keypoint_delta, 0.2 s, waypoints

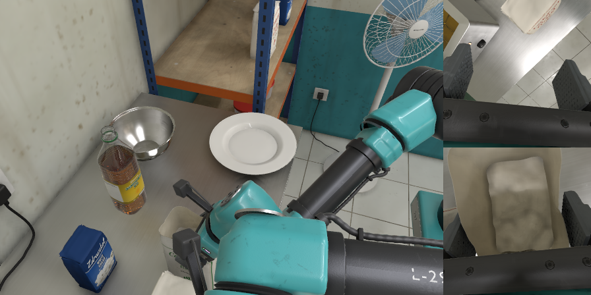R -55 655 372, -49 85 22, 41 0 91, 94. L -50 481 143, -36 87 33, 93 30 21, 94. Camera 820, -1 72 69, 100 1 0

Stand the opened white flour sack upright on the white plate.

R500500501517500534483499462
